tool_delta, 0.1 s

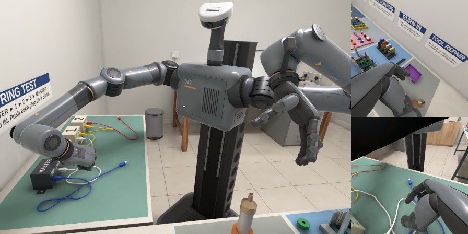R -311 431 622, -38 79 49, 91 21 36, 16, tips 17 24 123, 26 69 125, 6 44 75, -13 40 67. L 229 185 379, -60 62 -51, -80 -40 45, 96, tips 17 13 122, 29 -106 123, 6 -107 125, -18 -107 121. Base. Camera 506, 2 36 93, 100 -5 0

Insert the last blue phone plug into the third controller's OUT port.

R504513499488504514501t499499500i500501500m500500499r500500499 L500500500 B500500500
